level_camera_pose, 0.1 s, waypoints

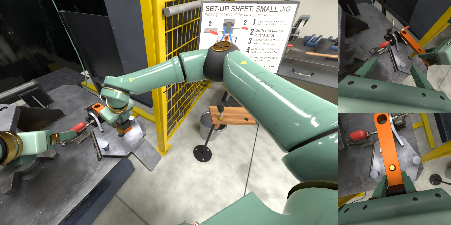R -214 416 351, -31 93 21, 58 0 81, 38. L -345 325 219, -9 71 70, 99 0 12, 90. Base. Head -24 46. Camera 560, 0 72 70, 100 0 0
R446604338469593521558500581038 L414581305491571570599500512090 B500500500 E500500

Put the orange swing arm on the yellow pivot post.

R446604338470593522558500581065 L414581305492571570599501511090 E502499
